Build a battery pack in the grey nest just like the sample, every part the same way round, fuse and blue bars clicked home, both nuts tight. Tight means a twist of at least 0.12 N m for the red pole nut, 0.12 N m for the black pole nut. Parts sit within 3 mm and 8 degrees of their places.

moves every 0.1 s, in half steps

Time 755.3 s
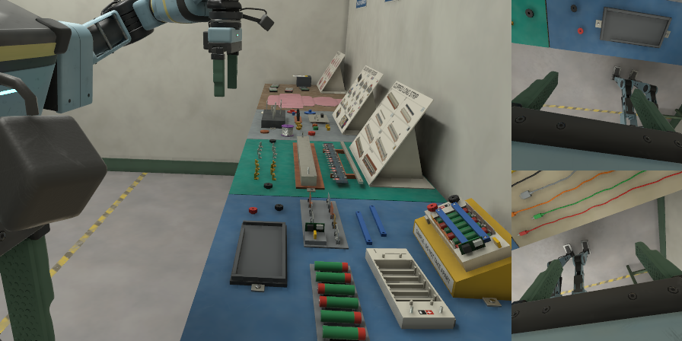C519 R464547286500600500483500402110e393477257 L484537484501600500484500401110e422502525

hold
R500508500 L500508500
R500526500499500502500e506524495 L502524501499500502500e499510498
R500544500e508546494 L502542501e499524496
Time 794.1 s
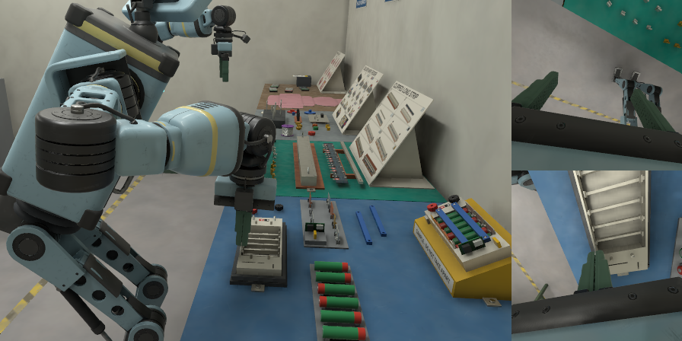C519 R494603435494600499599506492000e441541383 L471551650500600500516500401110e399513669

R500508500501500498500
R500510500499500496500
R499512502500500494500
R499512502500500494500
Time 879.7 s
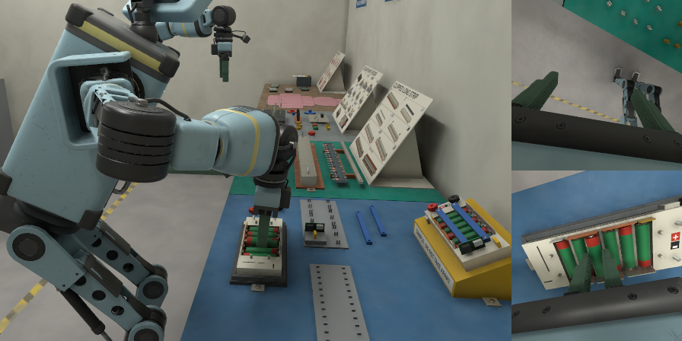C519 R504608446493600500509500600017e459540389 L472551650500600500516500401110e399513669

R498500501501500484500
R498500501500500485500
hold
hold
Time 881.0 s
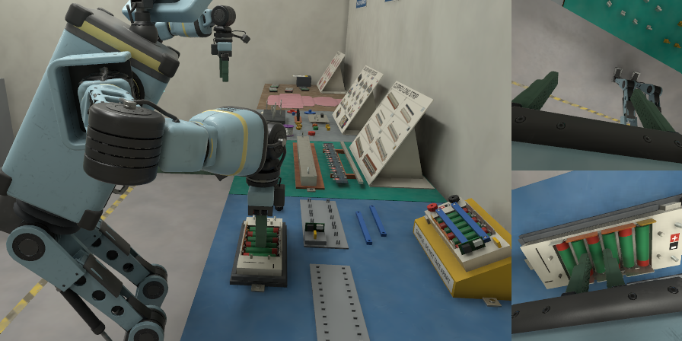C519 R503608446500600500509500600021e455540387 L472551650500600500516500401110e399513669

R530470517e532486512
R557462534500500500494e562476529
R574472547
R581490551
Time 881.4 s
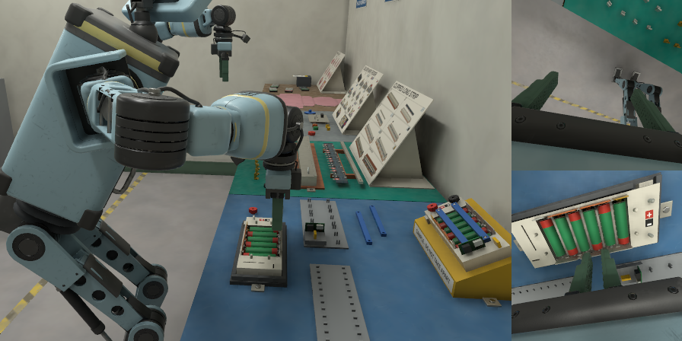C519 R514601452500600500509500600015e466536393 L472551650500600501516500401110e399513669

R583502552
R583504552
R579516551e570494561
R570526544
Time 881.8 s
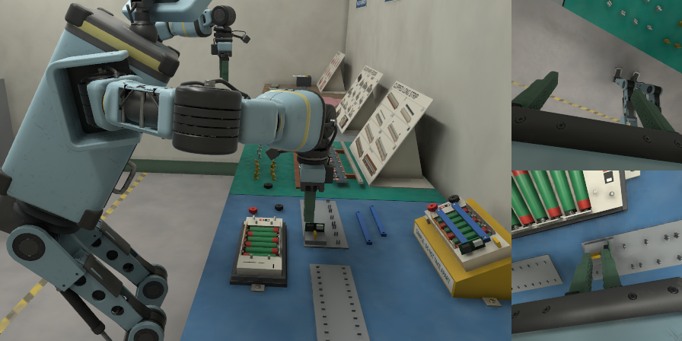C519 R531602463500600500509500600015e483535405 L472551650500600501516500401110e399513669

R544520526
hold
hold
R498500499
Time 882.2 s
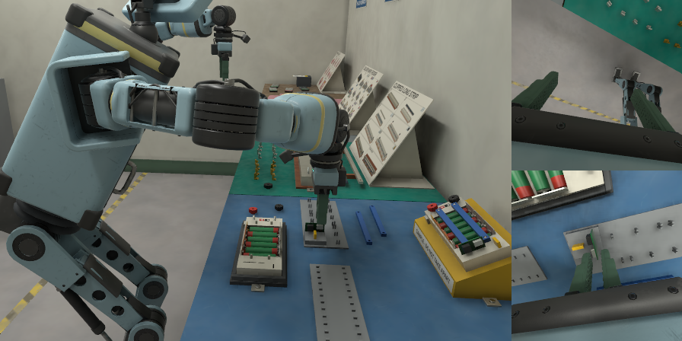C519 R537605467500600500509500600015e487535410 L471551650500600501516500401110e399513669

R500502500
R500510500
R501518498
R502522499
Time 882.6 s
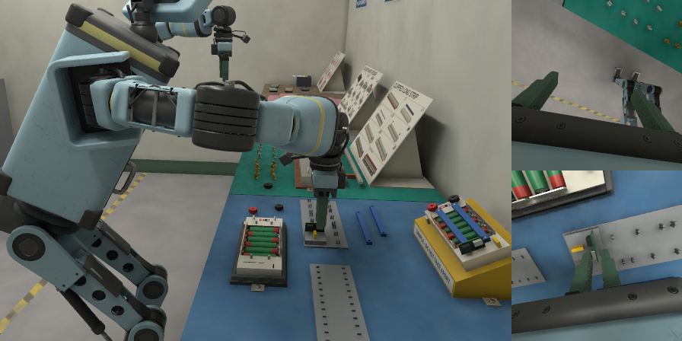C519 R537607467500600500509500600015e487536410 L472551650500600500516500401110e399513669

R502520499498500499500
R501514498
hold
hold
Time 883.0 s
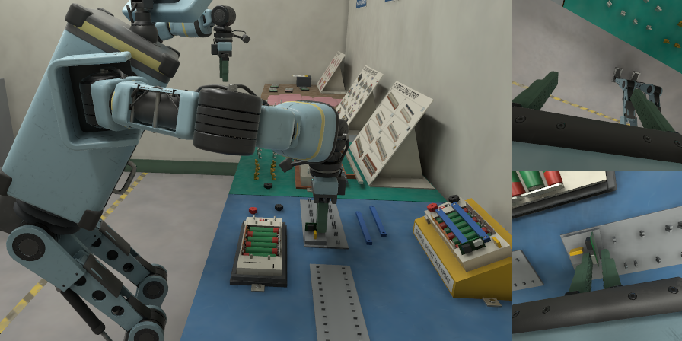C519 R537610466500600499509500600015e488537410 L472551650500600500516500401110e399513669

R500498500500500500485
hold
hold
hold
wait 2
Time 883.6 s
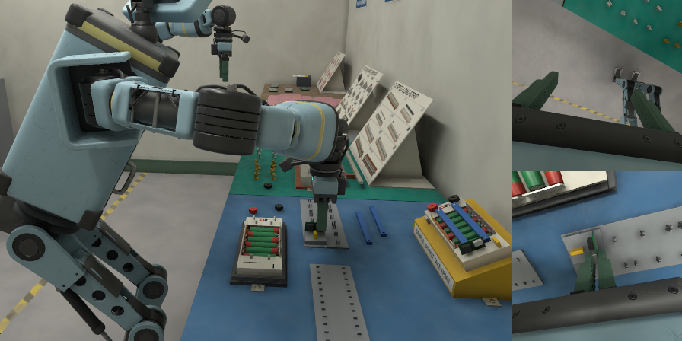C519 R537610466500600499509501600007e488537410 L472551650500600500516500401110e399513669

R500486500
R497470497
R480446477
R460434453
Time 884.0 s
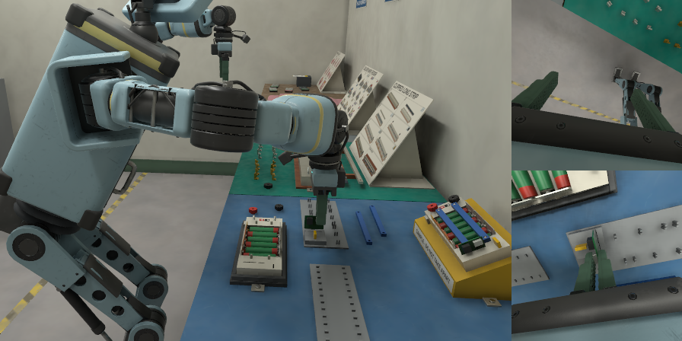C519 R536604464501600499509501600007e486535408 L472551650500600500516500401110e399513669

R443446431e430482435
R434470422
R430488419
R429498416
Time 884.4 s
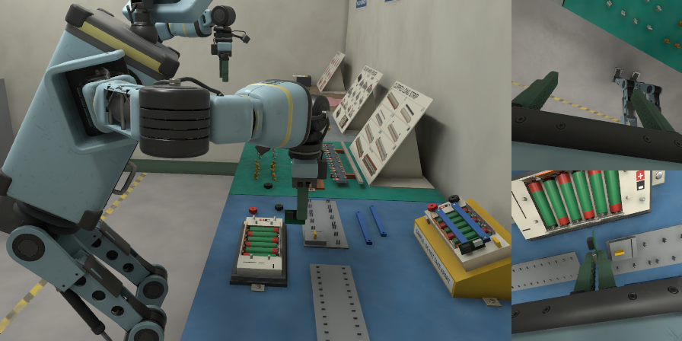C519 R522595449501600500509500600007e468535394 L471551650500600500516500401110e399513669

R428500414
R430504414
R434522422
R443540433
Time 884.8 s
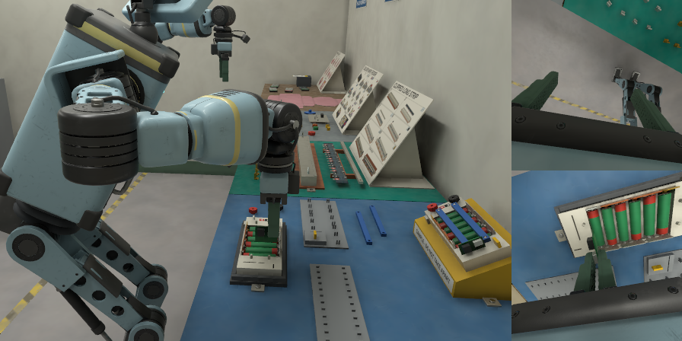C519 R507597431501600500509500600007e445540384 L471551650500600500516500401110e399513669

R466532461
R489512486
R500502500
hold
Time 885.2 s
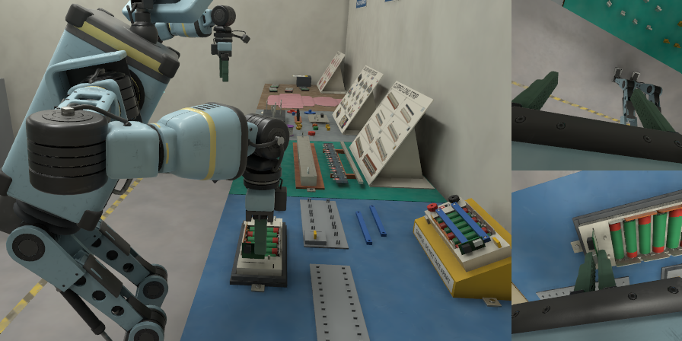C519 R502602426500600499509501600007e439542383 L472551650500600500516500401110e399513669

hold
R500504500502500501500
R502508501
R502510501
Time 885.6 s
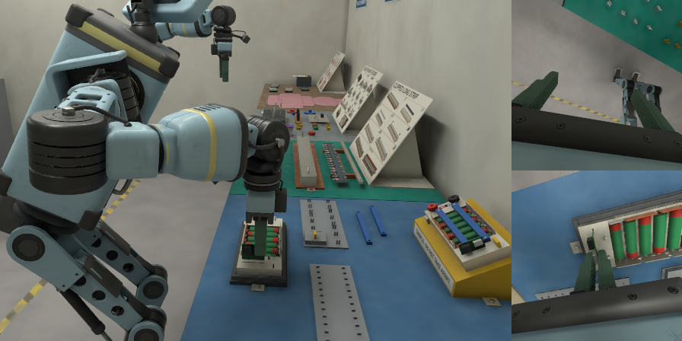C519 R503602426500600500509500600007e439542383 L471551650500600500516500401110e399513669

R502508501
R501504498
R499502498
R501504498
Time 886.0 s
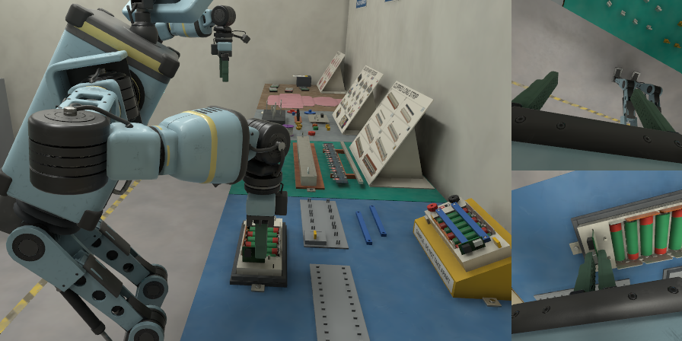C519 R503604425500600500509500600007e439542383 L471551650500600500516500401110e399513669

R499506502
R499508502
R499510502
R500508500
